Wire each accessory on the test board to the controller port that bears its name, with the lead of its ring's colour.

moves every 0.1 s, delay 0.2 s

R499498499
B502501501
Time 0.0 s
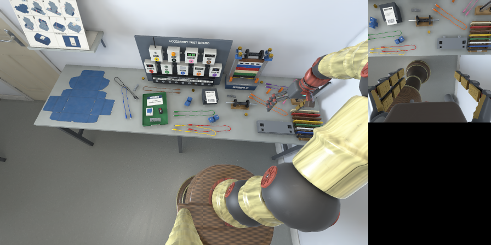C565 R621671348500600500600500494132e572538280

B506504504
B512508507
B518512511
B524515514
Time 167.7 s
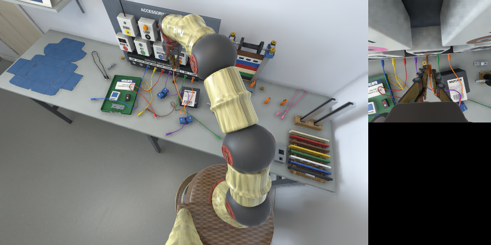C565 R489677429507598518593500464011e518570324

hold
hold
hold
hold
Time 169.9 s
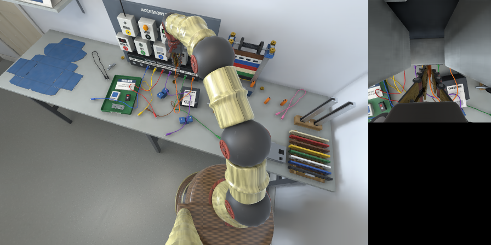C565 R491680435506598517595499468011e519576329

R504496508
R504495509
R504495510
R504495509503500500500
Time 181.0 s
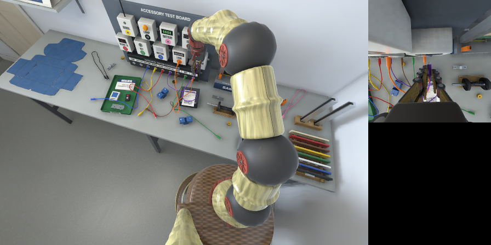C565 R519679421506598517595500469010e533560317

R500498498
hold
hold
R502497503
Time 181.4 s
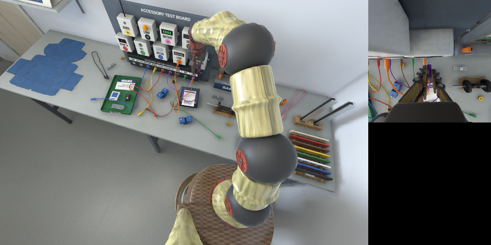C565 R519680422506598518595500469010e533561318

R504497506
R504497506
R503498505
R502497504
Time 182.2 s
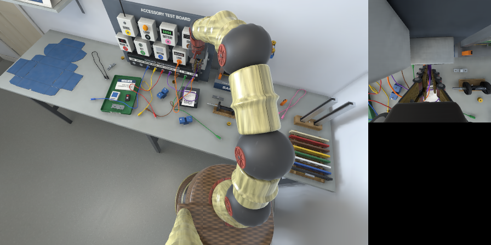C565 R520680425506598517595500469010e534563321

hold
hold
R502497504502500500500
R503497506
R503497507
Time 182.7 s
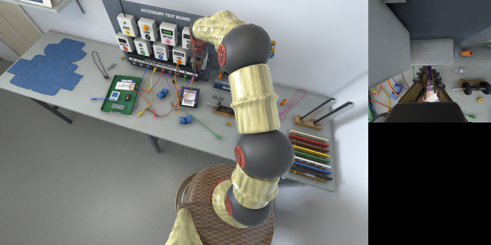C565 R521680426506598517595500469010e534563322

R503497508503499499500
R503497509
R503496509
hold
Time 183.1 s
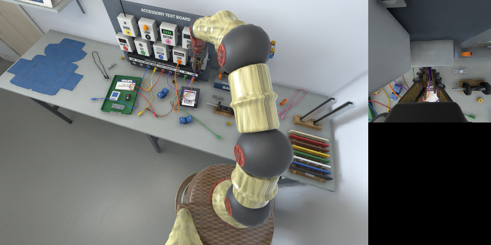C565 R521680427506598517595500469010e534564323

R502496506
R501497503502500500500
R500498500501501501500
R500498499
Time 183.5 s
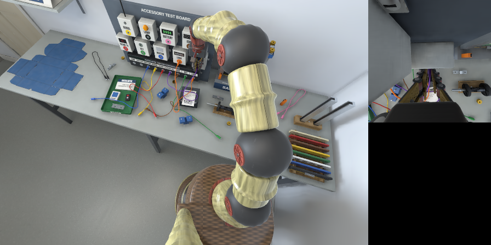C565 R521680428506598517595499470010e534565324

R501498499501500500500
R501498499
hold
R501498499500500500512
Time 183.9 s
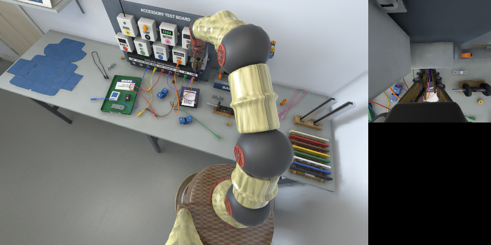C565 R521680427506598518595500469010e534564322

hold
hold
hold
hold
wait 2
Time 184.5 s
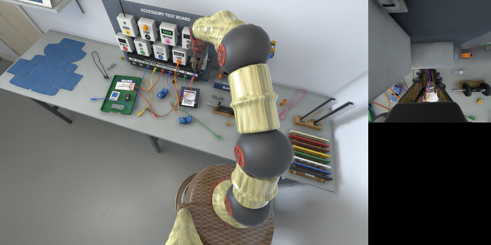C565 R521680426506598517595499469014e533564321

hold
R500497497
R498491492
R497484484501499501500
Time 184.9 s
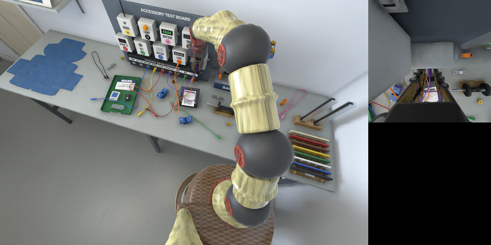C565 R521680426506598517595499469022e534564321

R503477474501496501500
R514476468500491500500
R532485470500483500500
R547498476499477500500
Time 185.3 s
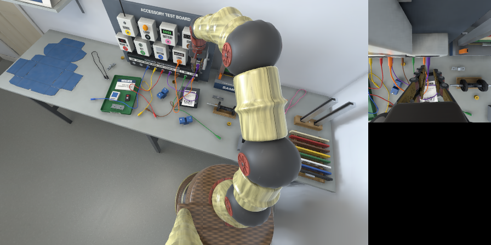C565 R521674419505598519596500473022e534558315

R556505480499474500500
R557505481499473500500
R556503479500473500500
R555502479500474500500
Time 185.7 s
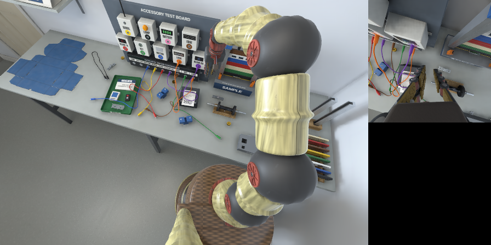C565 R540673409499598519600500506022e543551306

R555504478500474499500
R556504479500473499500
R556504479500473500500
R556503480500473500500
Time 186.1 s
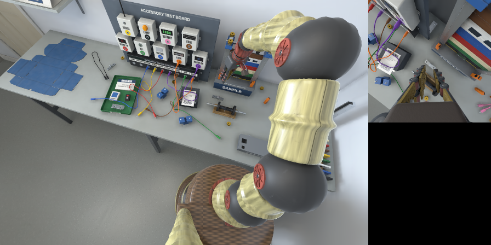C565 R559675402492598518593500538022e554549302

R555504479500473499500
R555504479500473499500
R555505479500473499500
R555505480501473499500
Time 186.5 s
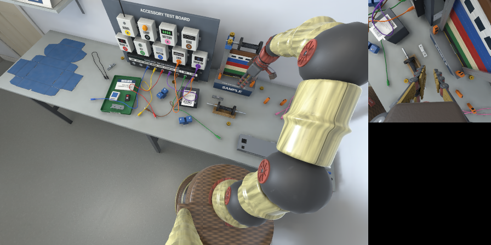C565 R585677392485598513568500573022e565550301

R553507480501473499500
R552510480500474499500
R550514480500474499500
R549517481500473499500
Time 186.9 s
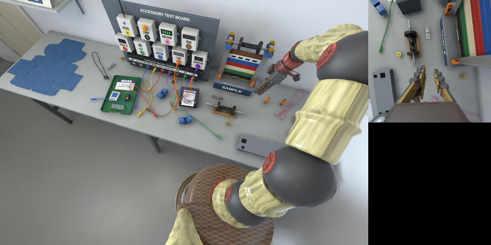C565 R605680385482598508540500592022e576554301

R547520481500473499500
R546523482500473499500
R544527483500474499500
R542530484500474499500
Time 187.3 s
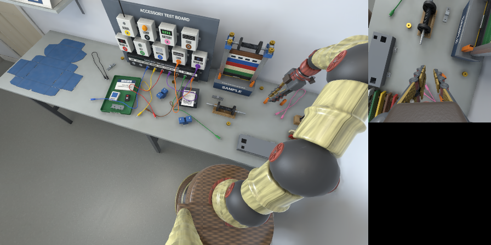C565 R626687377480598501502500600022e589561304

R537530485501476499500
R531528488501479499500
R522521491500484498500
R515515493500489498500
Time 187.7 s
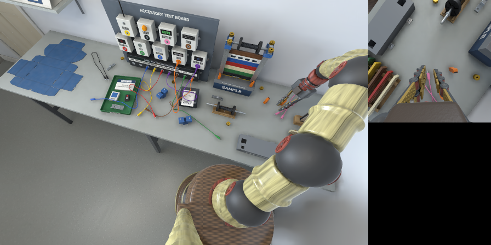C565 R645701369481598493463499593022e600572308

R507506497
hold
hold
hold
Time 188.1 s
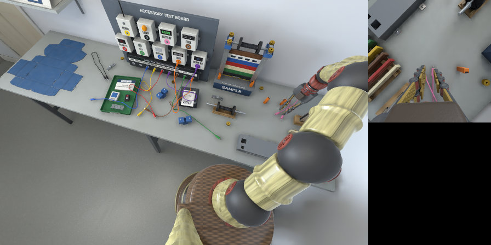C565 R651707367483598490451500587022e604578310

R499499499500499500500
hold
R500501501500501500500
R502506504
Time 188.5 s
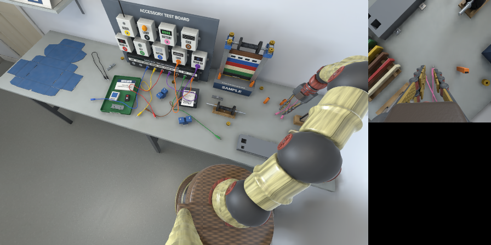C565 R651707367483598490450500587022e605578310

R504514508500503500500
R506521512500503500500
R505523511500503499500
R503522507501502499500
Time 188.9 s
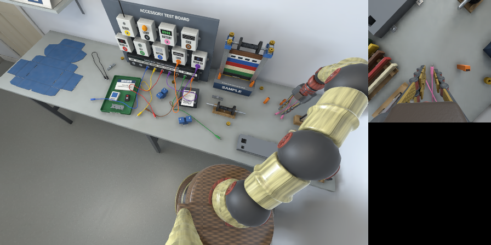C565 R652712370483598490453500588022e606582312

R500518502
R499515499501501500500
R499509499
R500503500
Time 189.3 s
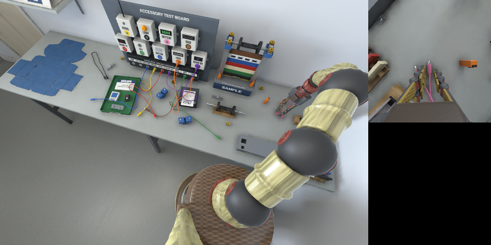C565 R653722372483598491455500589022e609590315

hold
hold
R499502499500500500478
hold
hold
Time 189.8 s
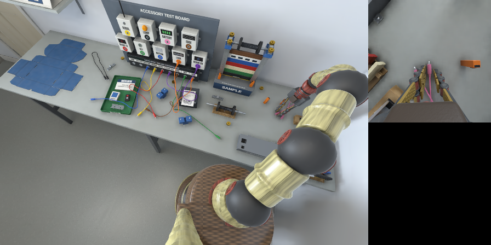C565 R654723373483598491456500590022e610591316

hold
hold
hold
hold
hold
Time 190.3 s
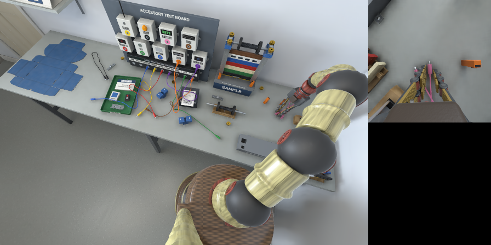C565 R654723373483598491456501590017e610591316

hold
hold
hold
hold
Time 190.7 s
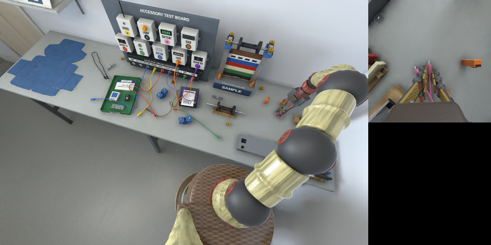C565 R654723373483598491456501590011e609592316

R494491496
R489482492
R482473482
R476470472
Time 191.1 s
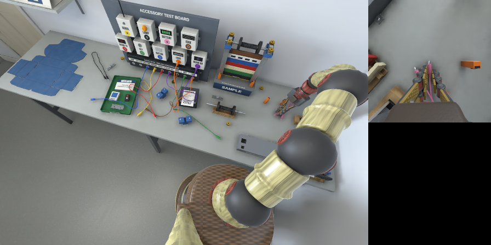C565 R652722371483598491456500590010e609591315

R474468467
R475466466
R480463466499502501500
R484459466499505501500
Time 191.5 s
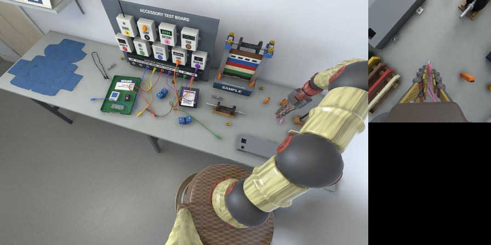C565 R643710361484598492456500590010e602576308

R490454468499507501500
R493451469499508501500
R496449471499509501500
R497447472499510501500
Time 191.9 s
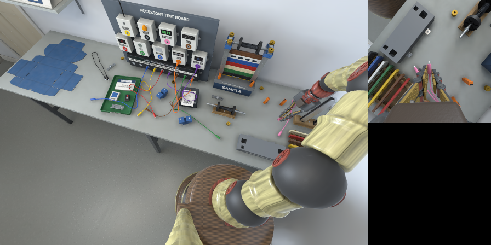C565 R638693348483598494462499593010e594560295

R498445475499513501500
R498444478499517501500
R498444482499521502500
R498444486499524502500
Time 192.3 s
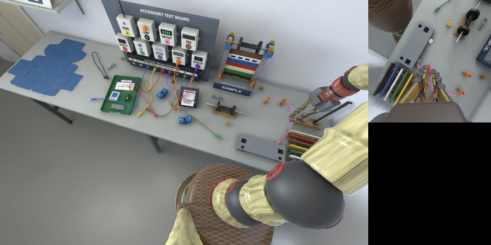C565 R637675338481598496475499597010e586547282

R499446491499525503500
R499449494499526503500
R500453497499526503500
R500455499500527502500
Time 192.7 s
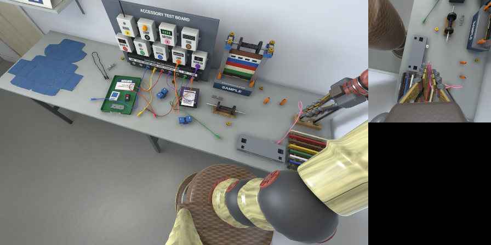C565 R636650332479598503512499599010e578539271

R499456500501527502500
R498456501501526503500
R499455502501526503500
R500455503502526503500
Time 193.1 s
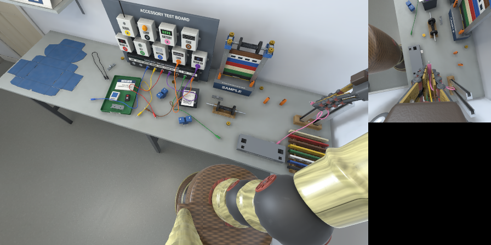C565 R636634332478597511545500589010e571534264

R500452504502526502500
R499450505503525503500
R500447506504525503500
R500445508504525503500
